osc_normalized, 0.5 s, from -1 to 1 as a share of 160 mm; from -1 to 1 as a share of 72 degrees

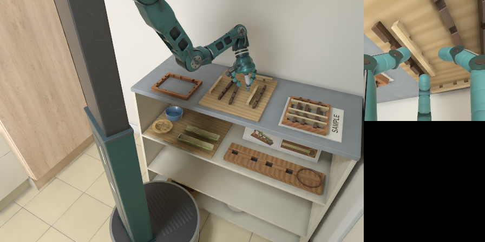R 542 -47 90, 25 -4 -97, 47 88 9, 46, tips 0 -32 152, 27 16 153, -27 16 153. Base. Camera -279 -787 756, 40 65 -64, 84 -54 -2

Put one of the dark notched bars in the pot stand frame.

[-0.129, 0.172, -0.082, 0.009, 0.159, 0.051, 0.36, 0.000, 0.000, 0.000, 0.000, 0.000, 0.000, 0.000, 0.000, 0.000, 0.000, 0.000, 0.000]
